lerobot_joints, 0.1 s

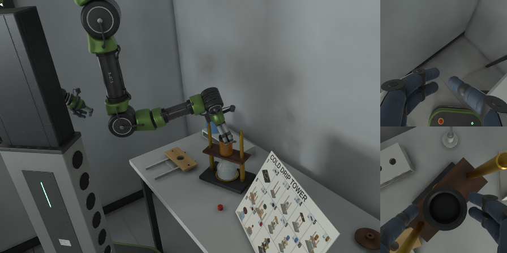R joints 69 -7 108 41 -89 83, 292 -561 947, 12 -26 -96, -90 -44 1, 70, tips 0 -44 145, 12 43 147, -12 43 146. L joints 5 -26 122 46 -72 66, 420 169 972, 58 0 -82, 0 -100 0, 12, tips 0 15 145, 12 -14 146, -12 -14 147. Torso joints 767. Base. Camera -920 -766 1690, 84 25 -48, 23 -97 -10
{"right_j1.pos": 68.7, "right_j2.pos": -6.9, "right_j3.pos": 108.2, "right_j4.pos": 40.5, "right_j5.pos": -89.1, "right_j6.pos": 82.6, "right_grip.pos": 56, "right_thumb_x.pos": 0.0, "right_thumb_y.pos": -44.4, "right_thumb_z.pos": 145.1, "right_index_x.pos": 11.5, "right_index_y.pos": 43.0, "right_index_z.pos": 146.6, "right_middle_x.pos": -11.5, "right_middle_y.pos": 43.3, "right_middle_z.pos": 146.3, "left_j1.pos": 5.2, "left_j2.pos": -26.4, "left_j3.pos": 122.3, "left_j4.pos": 45.7, "left_j5.pos": -71.7, "left_j6.pos": 66.3, "left_grip.pos": 10, "left_thumb_x.pos": 0.0, "left_thumb_y.pos": 15.3, "left_thumb_z.pos": 145.2, "left_index_x.pos": 11.5, "left_index_y.pos": -14.3, "left_index_z.pos": 146.5, "left_middle_x.pos": -11.5, "left_middle_y.pos": -14.3, "left_middle_z.pos": 146.5, "t1.pos": 767.2, "forward.pos": 0.0, "left.pos": 0.0, "turn_left.pos": 0.0}

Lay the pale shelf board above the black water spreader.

{"right_j1.pos": 68.6, "right_j2.pos": -6.6, "right_j3.pos": 110.7, "right_j4.pos": 40.6, "right_j5.pos": -91.5, "right_j6.pos": 84.2, "right_grip.pos": 58, "right_thumb_x.pos": 0.0, "right_thumb_y.pos": -48.6, "right_thumb_z.pos": 145.1, "right_index_x.pos": 11.5, "right_index_y.pos": 47.4, "right_index_z.pos": 146.6, "right_middle_x.pos": -11.5, "right_middle_y.pos": 47.5, "right_middle_z.pos": 146.3, "left_j1.pos": 5.2, "left_j2.pos": -26.4, "left_j3.pos": 122.3, "left_j4.pos": 45.7, "left_j5.pos": -71.7, "left_j6.pos": 66.3, "left_grip.pos": 10, "left_thumb_x.pos": 0.0, "left_thumb_y.pos": 15.5, "left_thumb_z.pos": 145.2, "left_index_x.pos": 11.5, "left_index_y.pos": -14.6, "left_index_z.pos": 146.6, "left_middle_x.pos": -11.5, "left_middle_y.pos": -14.6, "left_middle_z.pos": 146.7, "t1.pos": 767.2, "forward.pos": 0.0, "left.pos": 0.0, "turn_left.pos": 0.0}
